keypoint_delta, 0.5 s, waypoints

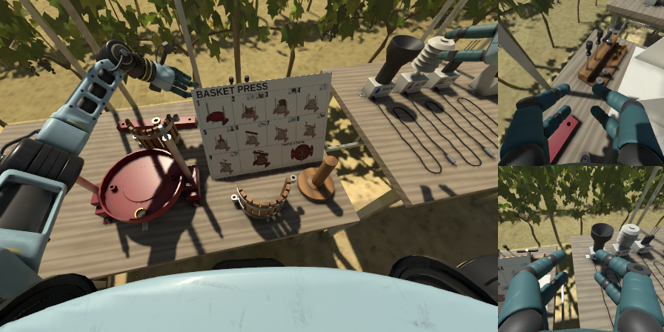R 444 206 419, -4 47 88, 100 0 5, 40, tips 19 -28 131, 19 28 131, -19 28 131, -19 -28 131. L -206 411 571, 55 68 48, 65 0 -76, 30, tips 19 23 131, 19 -23 131, -19 -23 131, -19 23 131. Base. Camera 602, 0 86 52, 100 0 0

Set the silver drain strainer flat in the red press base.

R499500500t500500499i500500500m500500500r500500500 L499500500503501496497501503t500500500i500500500m500500500r500500500 B490537375
